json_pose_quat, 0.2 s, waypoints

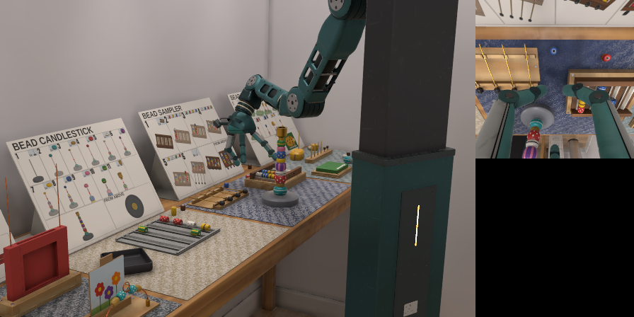R 523 38 100, -6 -4 -100, -1 -100 4, 92, tips 0 -24 152, 21 12 152, -100 58 134. Base. Camera -1124 1095 560, 82 -52 -23, -53 -85 1
{"arm": {"position": [0.523, 0.038, 0.100], "rotation": [0.020, 0.999, -0.008, -0.032], "gripper": 0.092, "thumb": [0.000, -0.024, 0.152], "index": [0.021, 0.012, 0.152], "middle": [-0.100, 0.058, 0.134]}, "base": [0.000, 0.000, 0.000]}

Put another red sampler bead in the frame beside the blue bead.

{"arm": {"position": [0.508, 0.092, 0.103], "rotation": [0.018, 0.999, -0.008, -0.031], "middle": [-0.100, 0.058, 0.133]}}
